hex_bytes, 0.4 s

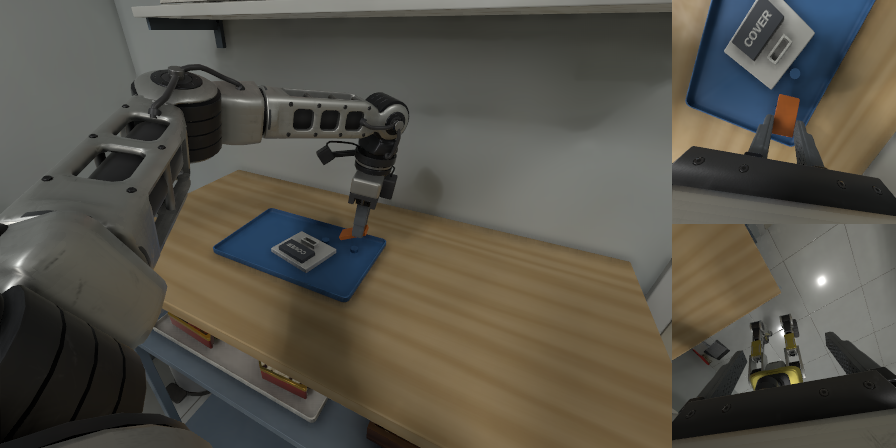R 289 63 6, 0 100 0, 71 0 -71, 110. L 47 322 519, -13 99 5, 27 -1 96, 29. Base. Head 45 32. Camera 1231, 0 52 85, 100 0 0

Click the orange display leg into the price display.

80080080080080080000097E79878C7D73C53E2D86800800800800800
